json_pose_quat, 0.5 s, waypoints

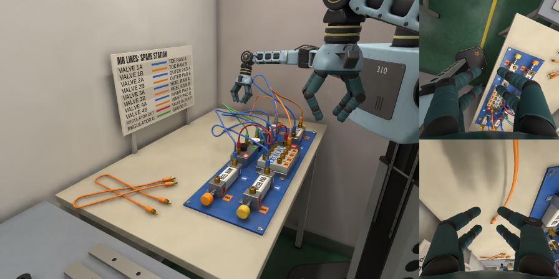R 368 -646 130, 22 24 -95, -74 67 0, 27, tips 19 -21 131, 19 22 131, -19 21 131, -19 -21 131. L 347 199 330, 0 0 -100, 96 -28 0, 26, tips 18 21 131, 19 -21 131, -19 -21 131, -19 21 131. Base. Camera 627 688 495, -6 -91 -40, -100 8 -2
{"right": {"position": [0.368, -0.646, 0.130], "rotation": [0.150, -0.401, 0.901, 0.066], "gripper": 0.027, "thumb": [0.019, -0.021, 0.131], "index": [0.019, 0.022, 0.131], "middle": [-0.019, 0.021, 0.131], "ring": [-0.019, -0.021, 0.131]}, "left": {"position": [0.347, 0.199, 0.330], "rotation": [0.002, -0.799, -0.602, 0.000], "gripper": 0.026, "thumb": [0.018, 0.021, 0.131], "index": [0.019, -0.021, 0.131], "middle": [-0.019, -0.021, 0.131], "ring": [-0.019, 0.021, 0.131]}, "base": [0.000, 0.000, 0.000]}

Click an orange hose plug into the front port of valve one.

{"right": {"position": [0.426, -0.568, 0.100], "rotation": [0.388, -0.408, 0.803, 0.197], "ring": [-0.019, -0.021, 0.132]}, "left": {"index": [0.019, -0.022, 0.131], "middle": [-0.019, -0.019, 0.131]}}
